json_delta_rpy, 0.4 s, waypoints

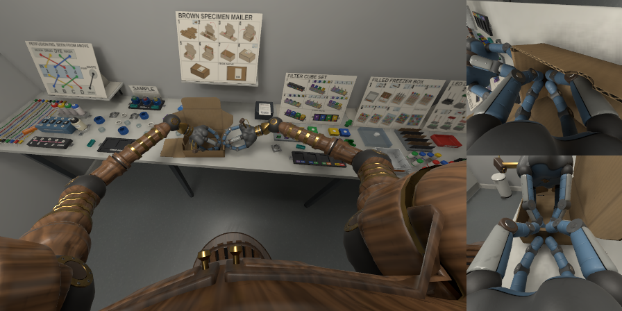R 673 -52 67, 8 89 -44, 67 -38 -64, 24, tips 0 -26 178, 22 -5 177, -1 17 176, -16 0 176. L 684 3 36, -5 -73 -69, -67 54 -52, 13, tips 0 17 179, 14 -2 178, 1 -15 179, -17 0 179. Base. Head -8 56. Camera 104 -10 764, 56 -8 -83, -14 -99 0

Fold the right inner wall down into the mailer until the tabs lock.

{"right": {"position": {"x": -3.9, "y": 7.8, "z": -14.2}, "rotation": {"roll": -7.5, "pitch": 0.5, "yaw": 0.5}, "grip": 0.04, "thumb": {"thumb_x": 0.0, "thumb_y": 5.6, "thumb_z": -1.3}, "index": {"index_x": -5.9, "index_y": 5.6, "index_z": -1.9}, "middle": {"middle_x": 1.3, "middle_y": -1.5, "middle_z": -0.8}, "ring": {"ring_x": 0.4, "ring_y": 0.1, "ring_z": -0.2}}, "left": {"position": {"x": -2.9, "y": -4.5, "z": 1.3}, "rotation": {"roll": -0.1, "pitch": 0.2, "yaw": -0.5}, "grip": 0.19, "thumb": {"thumb_x": 0.0, "thumb_y": -0.1, "thumb_z": -0.5}, "index": {"index_x": 28.2, "index_y": -5.4, "index_z": 9.3}, "middle": {"middle_x": 7.4, "middle_y": -24.6, "middle_z": 8.6}, "ring": {"ring_x": 0.3, "ring_y": -0.1, "ring_z": -0.2}}, "base": {"forward": 0.0, "left": -0.1, "turn_left": 0.0}}
